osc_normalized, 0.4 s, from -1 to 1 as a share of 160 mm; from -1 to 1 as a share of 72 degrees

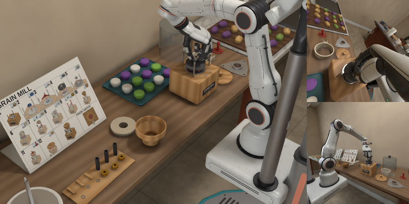R 508 -173 195, 1 0 -100, -65 -76 -1, 16, tips 21 48 176, 35 85 178, 9 86 178, -14 58 85, -30 57 77. Base. Camera -419 1211 1275, 50 -59 -63, -76 -65 1

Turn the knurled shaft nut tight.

[0.000, 0.001, 0.000, -0.005, 0.003, -0.201, 0.76, -0.016, -0.135, 0.040, 0.015, 0.072, 0.021, 0.004, 0.059, 0.022, 0.001, -0.008, 0.012, 0.000, -0.003, 0.007, 0.000, 0.000, 0.000]
